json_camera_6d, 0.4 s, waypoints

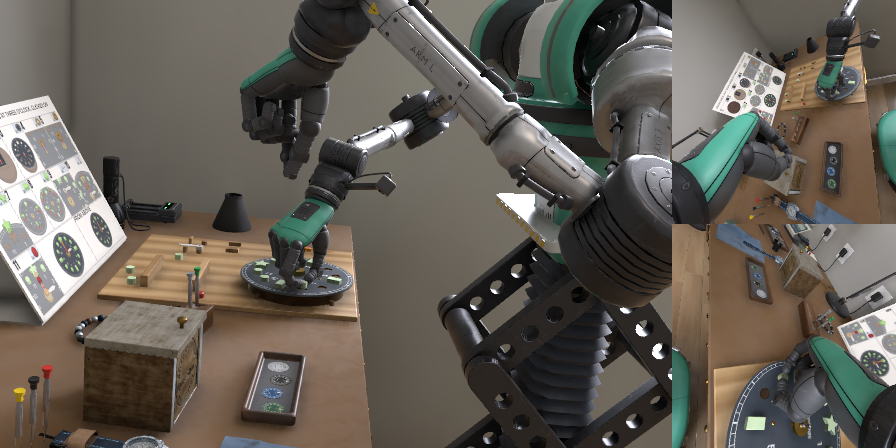R -55 100 1129, -7 96 26, -62 16 -77, 3, tips 18 34 106, 19 58 108, 6 45 63, -10 42 56, -22 42 51. L -50 -64 787, -9 96 26, 59 26 -77, 0, tips 14 -41 123, 18 -52 126, 6 -44 68, -10 -42 60, -21 -40 54. Base. Camera 1206, 10 -96 -26
{"right": {"position": [-0.055, 0.100, 1.129], "rotation": [0.783, 0.215, -0.584, -0.618, 0.162, -0.769], "gripper": 0.003, "thumb": [0.018, 0.034, 0.106], "index": [0.019, 0.058, 0.108], "middle": [0.006, 0.045, 0.063], "ring": [-0.010, 0.042, 0.056], "little": [-0.022, 0.042, 0.051]}, "left": {"position": [-0.050, -0.064, 0.787], "rotation": [0.804, -0.083, 0.589, 0.588, 0.261, -0.766], "gripper": 0.000, "thumb": [0.014, -0.041, 0.123], "index": [0.018, -0.052, 0.126], "middle": [0.006, -0.044, 0.068], "ring": [-0.010, -0.042, 0.060], "little": [-0.021, -0.040, 0.054]}, "base": [0.000, 0.000, 0.000]}

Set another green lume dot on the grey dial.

{"right": {"position": [-0.055, 0.103, 1.130], "rotation": [0.782, 0.213, -0.585, -0.619, 0.163, -0.769], "gripper": 0.000, "thumb": [0.019, 0.043, 0.102], "index": [0.020, 0.048, 0.103], "middle": [0.007, 0.044, 0.063], "ring": [-0.011, 0.042, 0.056], "little": [-0.021, 0.041, 0.052]}, "left": {"position": [-0.051, -0.064, 0.787], "rotation": [0.804, -0.083, 0.589, 0.587, 0.262, -0.766], "gripper": 0.000, "thumb": [0.014, -0.043, 0.122], "index": [0.019, -0.049, 0.125], "middle": [0.006, -0.044, 0.068], "ring": [-0.010, -0.042, 0.060], "little": [-0.021, -0.040, 0.054]}, "base": [0.000, 0.000, 0.001]}
